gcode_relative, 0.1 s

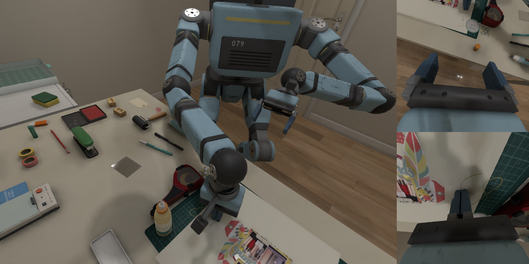R 815 -168 15, 0 0 -100, -37 -93 0, 1. L 564 1 137, 65 -45 -61, -57 -82 0, 94. Camera 1094 -244 493, -79 2 -61, -2 100 6

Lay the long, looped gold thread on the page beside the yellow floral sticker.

T1 G91 G1 X0.0 Y0.3 Z3.0 A0.0 B0.0 C0.0 S3.0
